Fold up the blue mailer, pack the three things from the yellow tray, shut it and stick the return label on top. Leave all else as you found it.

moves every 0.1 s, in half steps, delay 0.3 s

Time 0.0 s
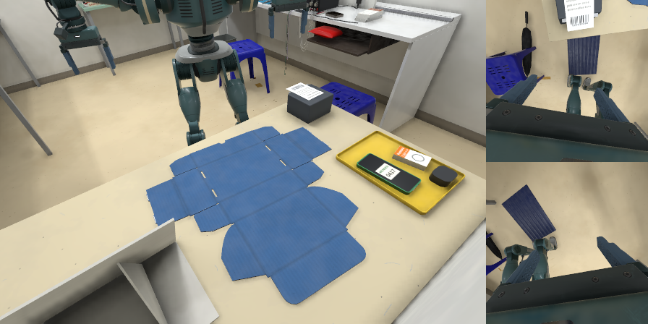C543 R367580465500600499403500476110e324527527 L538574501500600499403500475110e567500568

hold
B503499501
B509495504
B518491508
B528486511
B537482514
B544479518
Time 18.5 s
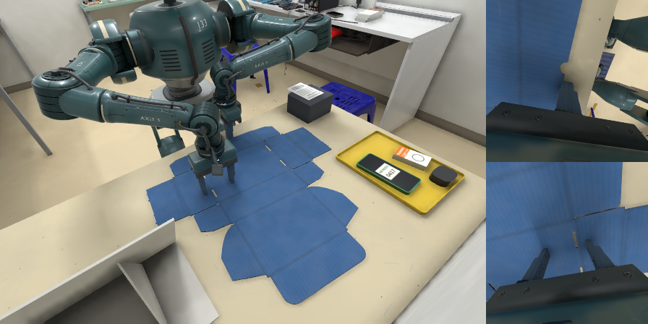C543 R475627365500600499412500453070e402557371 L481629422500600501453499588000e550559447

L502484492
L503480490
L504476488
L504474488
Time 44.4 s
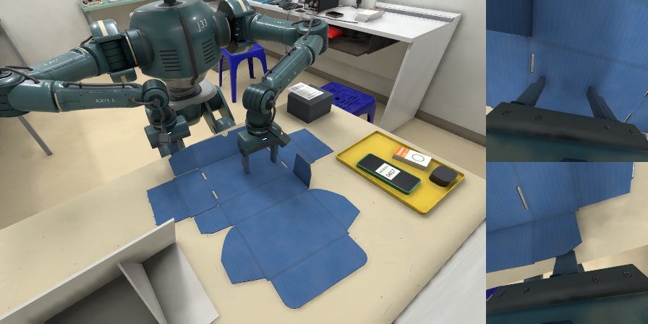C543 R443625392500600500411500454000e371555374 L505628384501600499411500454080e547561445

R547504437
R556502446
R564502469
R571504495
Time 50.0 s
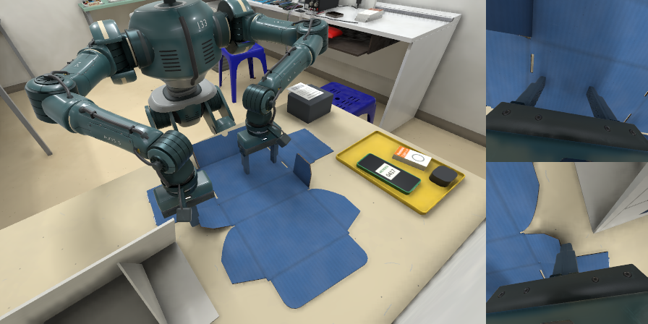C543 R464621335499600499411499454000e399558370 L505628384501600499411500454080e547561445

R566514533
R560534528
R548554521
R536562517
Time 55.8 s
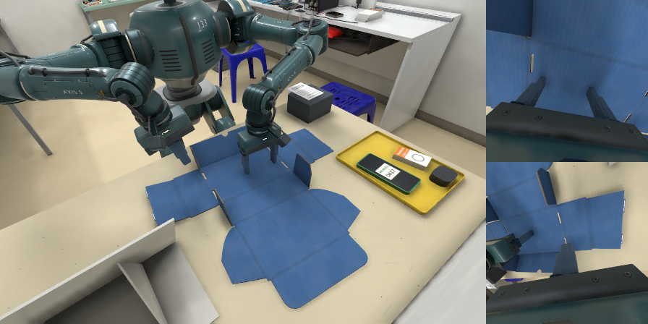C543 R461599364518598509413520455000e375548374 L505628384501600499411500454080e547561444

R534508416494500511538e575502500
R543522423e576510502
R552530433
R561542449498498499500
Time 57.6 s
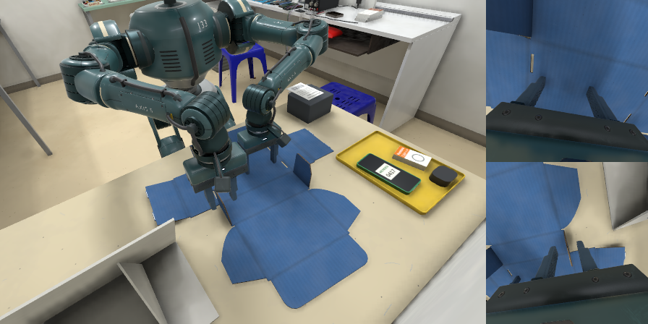C543 R482606337500600499411500454038e417551375 L505628384501600499411500454080e547561445

R407464525e388464490
R408506523
R406526522
R405528521
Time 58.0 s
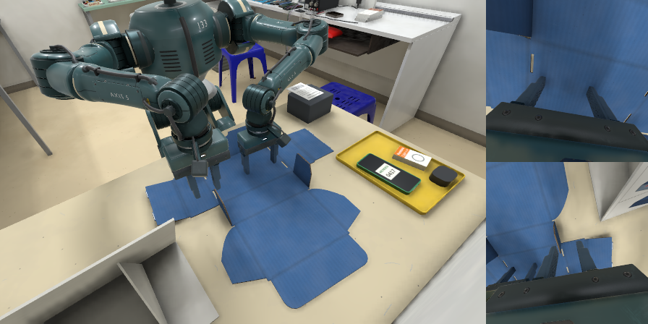C543 R472599340501600499411500454032e407547373 L505628384501600499411500454080e547561445

R408532519
R414538517
R423554513e426522515
R433570507e440524515
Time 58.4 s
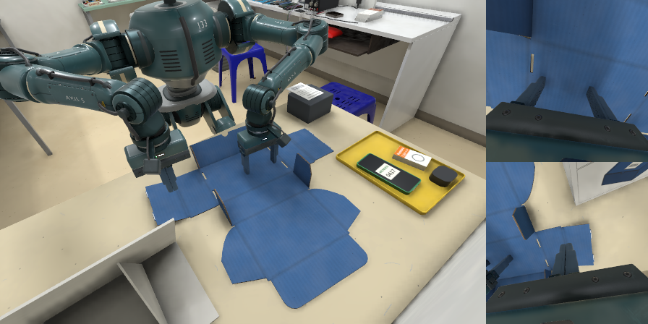C543 R451603345500600499411500454000e384546373 L505628384501600499411500454080e547561445

R442580503e452530513
R451580499e462528511
R471560498e478522507
R492534498e496514500
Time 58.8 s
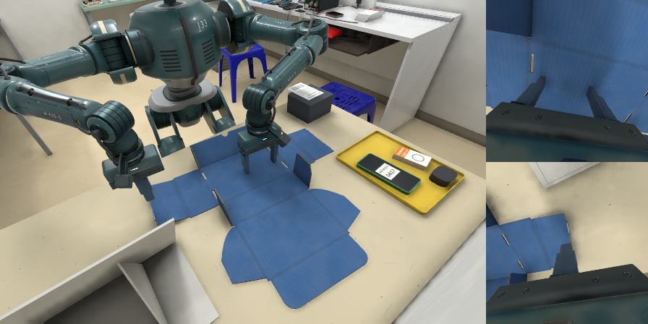C543 R435616348500600499411500454000e367551376 L505628384501600499411500454080e547561445

R501524498e501508498
R502522496e504508497
R501516498e500504500
hold
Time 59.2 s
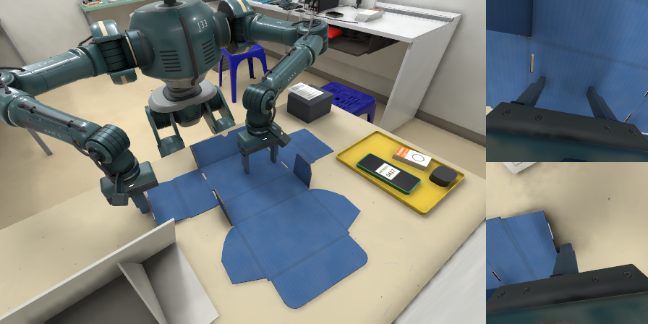C543 R429627348500600499411500454000e362556377 L505628384501600499411500454080e547561445

hold
hold
R505510498
R512504499
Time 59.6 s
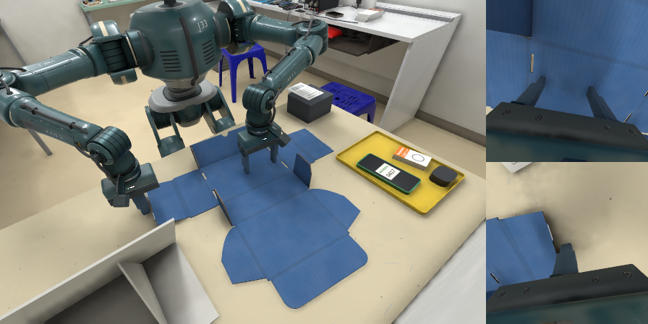C543 R429628348500600499411499454000e362557377 L505628384501600499411500454080e547561444

R517504502
R518502505501500498500
R513490505503500495500
R510478503505500491500
R510476503509500484500
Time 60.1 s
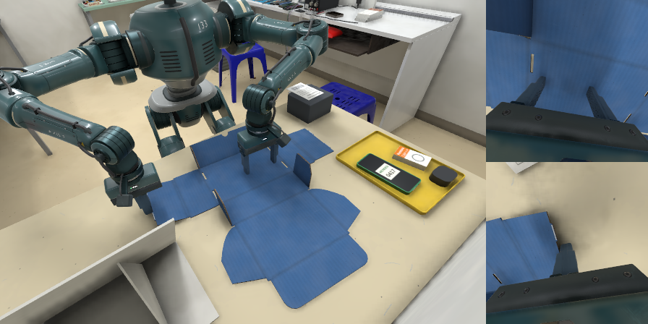C543 R431628348500600499411499454000e363556377 L505628384501600499411500454080e547561445

R508478502512500477500
R510480503515500472500
R512480502516500470500
R514480503519500469500
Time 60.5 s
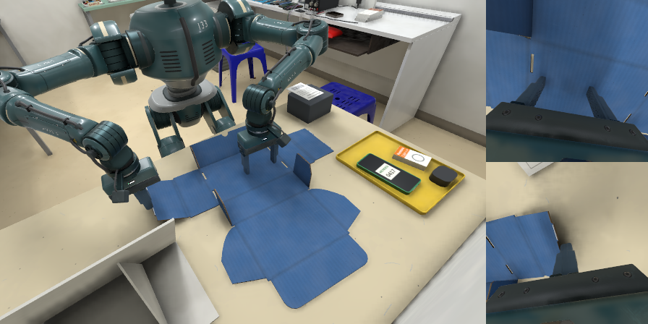C543 R433623349509600504412509454000e361556377 L505628384501600499411500454080e547561445

R518480505517500468500
R523476508515502472500
R525470509513502475500e490498506
R530464512508500486500
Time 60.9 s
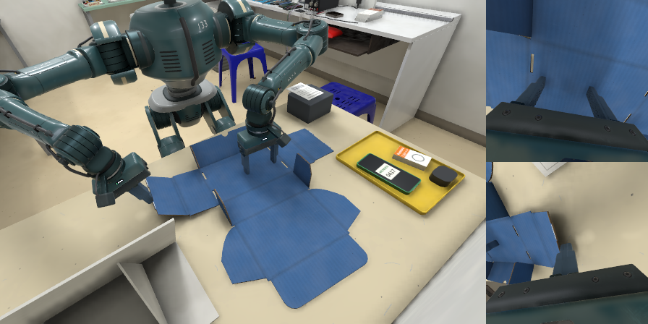C543 R435619350531594516417535456000e355559380 L505628384501600499411500454080e547561445

R532462513
R536466517
R538468518
R543472521497500510500
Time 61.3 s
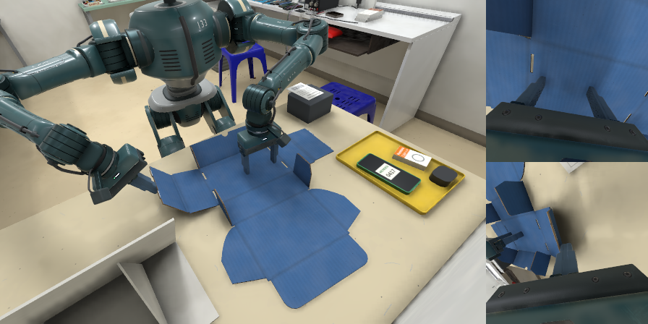C543 R441611353544587523423550460000e353559382 L505628384501600499411500454080e547561445

R549476524491500520500
R552480526486500526500
R554482527483500532500e579448479
R557488526484498534500
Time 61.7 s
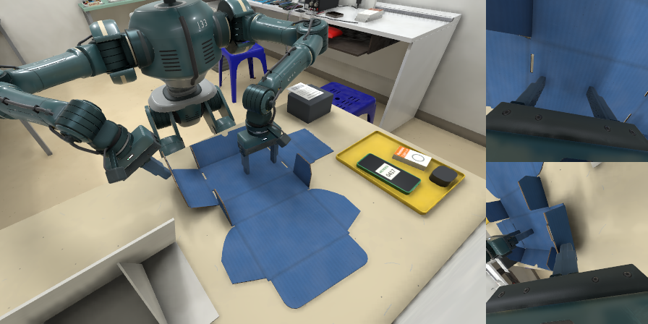C543 R449604358540589521421545459000e358556379 L505628384501600499411500454080e547561445

R554490518485498533500
R540490476485500528500
R525490432487500525500
R526498414491500518500
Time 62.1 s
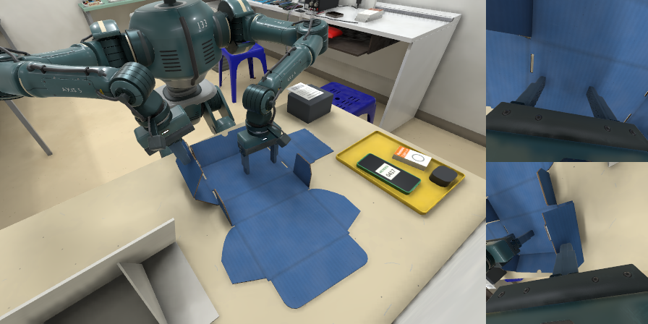C543 R461599364517598509413520454000e375546374 L505628384501600499411500454080e547561444

R533508413494500511538e575502500
R544522422497500505500
R554532434497500501500
R561544449
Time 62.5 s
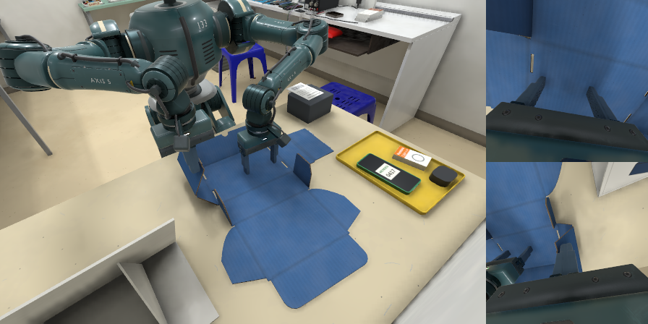C543 R467597351501600501411502454000e393542373 L505628384501600499411500454080e547561444

R562544465
R540532481
R514514491
hold
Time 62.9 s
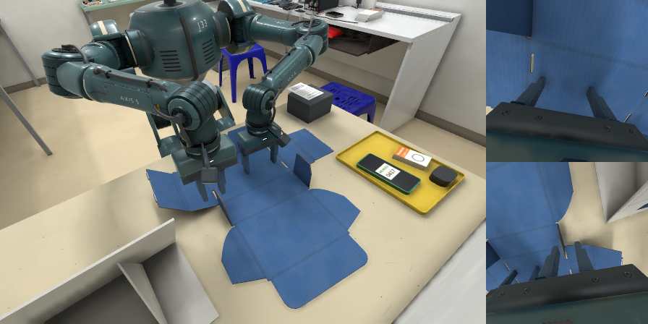C543 R479604338500600500411500454034e411547374 L505628384501600499411500454080e547561445

hold
R503524499
R503546499
R503556499
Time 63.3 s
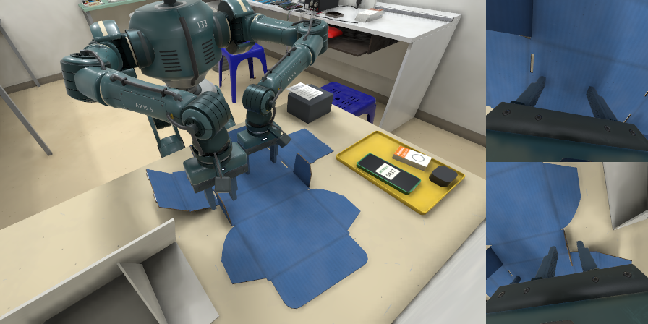C543 R482606337500600500411500454038e418551375 L505628384501600499411500454080e547561445

R503550499e503516499
R502530501
R503510499
hold
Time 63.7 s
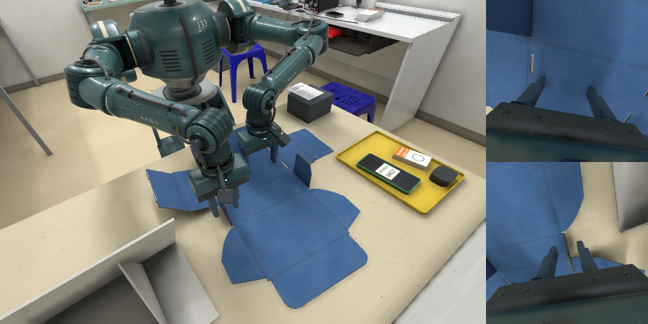C543 R483615337500600500411500454038e418554375 L505628384501600499411500454080e547561445

R501504498500500500497
hold
R501502498500500500497
hold
R499502497502500501497
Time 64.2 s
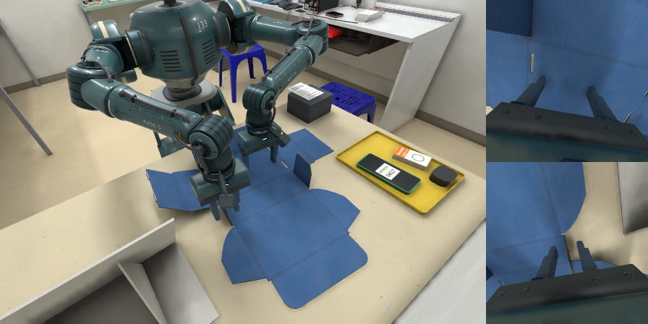C543 R483618337500600500411500454035e418555375 L505628384501600499411500454080e547561445

hold
R501504498500500500497
hold
R502504496500500500497
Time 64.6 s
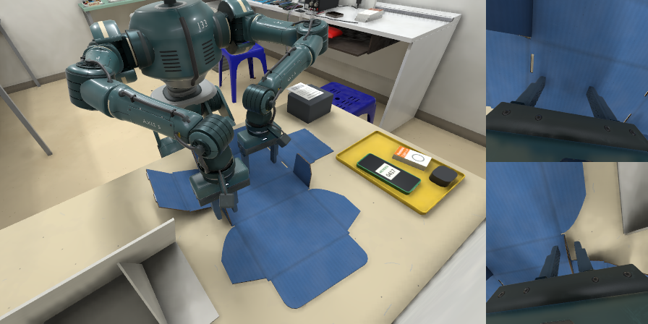C543 R483617337500600500411500454029e418555375 L505628384501600499411500454080e547561445

hold
R501502498500500500497
hold
R501502498502500501497
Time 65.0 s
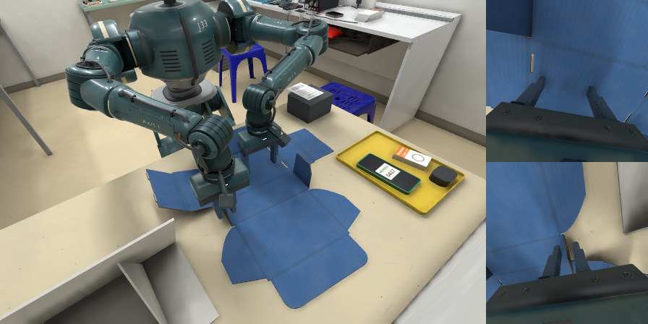C543 R483617337500600499411500454023e418555374 L505628384501600499411500454080e547561445

hold
R501504498500500500497
R501504498
R501504498500500500497
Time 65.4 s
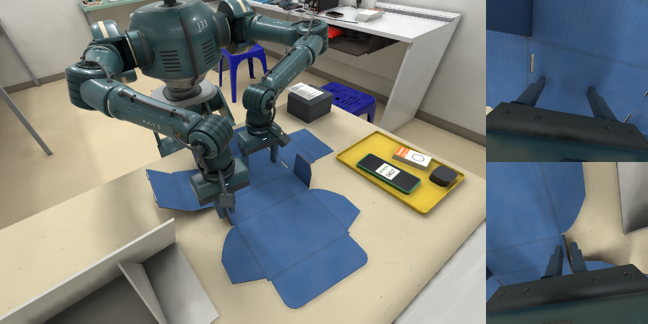C543 R483617337500600500411500454017e418555375 L505628384501600499411500454080e547561445

hold
R501502498502500501497
hold
R502504496500500500497
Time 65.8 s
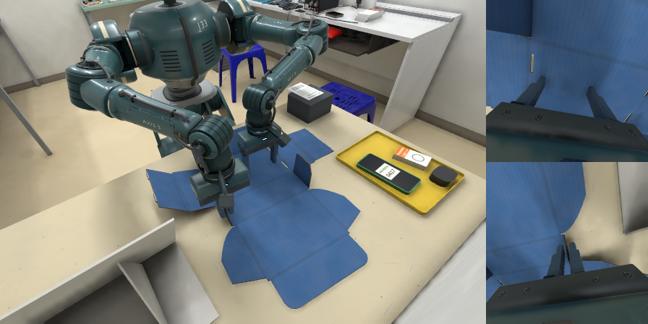C543 R483618337500600499411500454011e418555374 L505628384501600499411500454080e547561445

hold
hold
hold
R494496503
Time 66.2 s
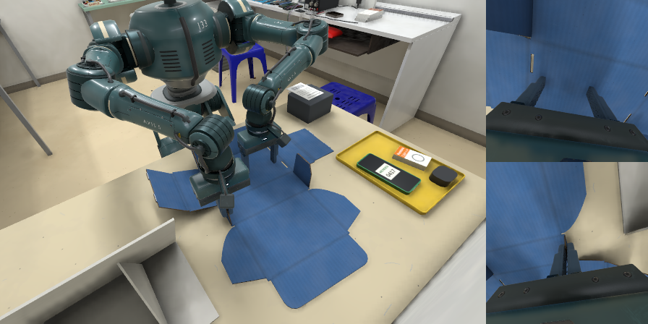C543 R484617338501600500411501454003e418555375 L505628384501600499411500454080e547561445

R489488512497500501507
R482478525497500501500
R477474535497500501500
R476480541492500498500
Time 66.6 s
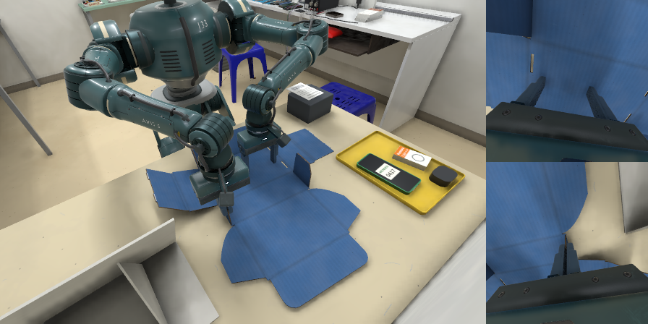C543 R483617338501600499411501454003e417555374 L505628384500600499411500454080e547561444

R475486546487498495500
R474496548481498492500e437470498
R475504546477498488500e440470502
R475514546475498487500
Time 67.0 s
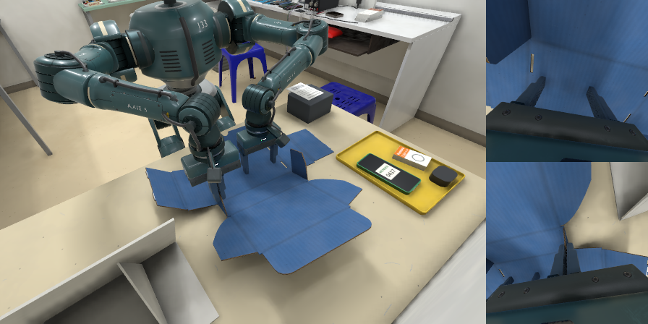C543 R479612345504600492411500455003e407549373 L505628384500600499411500455080e547561444

R475522546474500489500
R477530542474500489500
R479536539477498488500
R483536532488498493500
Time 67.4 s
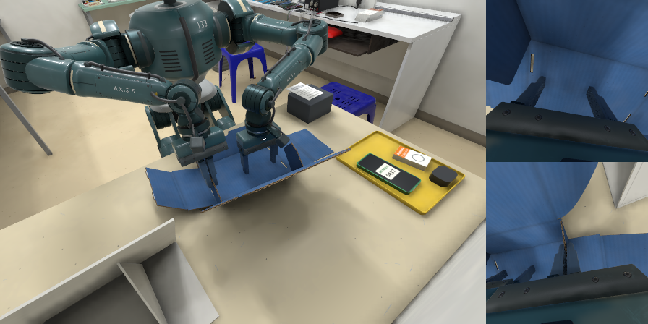C543 R474611354515595472411500454003e394543373 L505628384500600499410500455080e547561444

R488530523
R493522512
hold
R499510502
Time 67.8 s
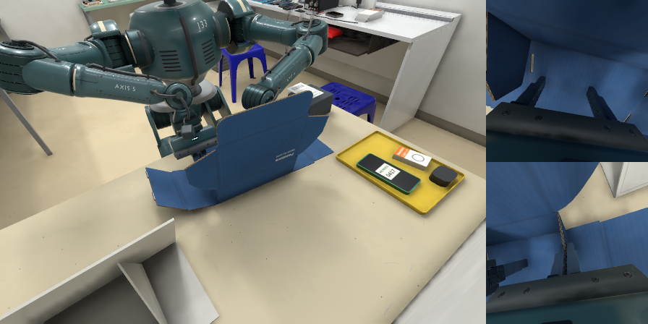C543 R471616361522587457411500454003e388543373 L505628384500600499410500455080e547561444

hold
L504524502
R497510501502502501500 L499504502
R495512504 L496480503502500501508
